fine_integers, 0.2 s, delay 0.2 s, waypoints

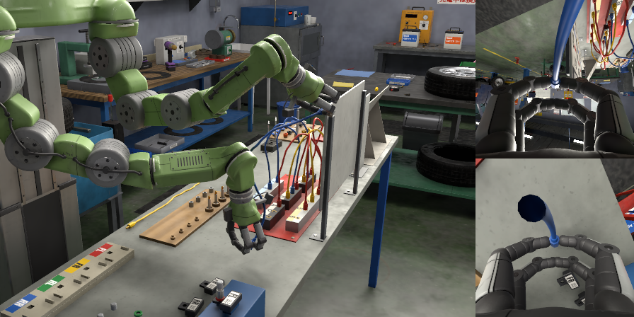R 535 144 57, 5 10 -99, 86 -52 -1, 9, tips 17 -12 130, 18 13 131, -18 5 129, -18 -5 129. L 669 318 419, 29 76 -58, -94 35 0, 9, tips 19 13 131, 18 -12 131, -18 -5 129, -18 5 129. Base. Camera 1062 -884 720, -45 83 -34, 88 48 1
53464,14354,5728,-26778,-15100,-1512,914,1739,-1229,13018,1842,1285,13067,-1842,537,12942,-1842,-464,12917,66924,31849,41935,-12978,18683,6639,895,1859,1275,13053,1842,-1220,13089,-1842,-506,12897,-1842,513,12930,0,0,0

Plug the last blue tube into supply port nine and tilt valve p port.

55078,12118,7284,-27393,-14267,-1350,0,1788,570,11706,1742,-1615,10667,-1842,-2089,10716,-1842,2056,10691,67299,31344,37936,-16750,18585,6593,17,1896,-721,11647,1642,1687,10687,-1842,1985,10801,-1842,-1989,10733,-1,-40,0
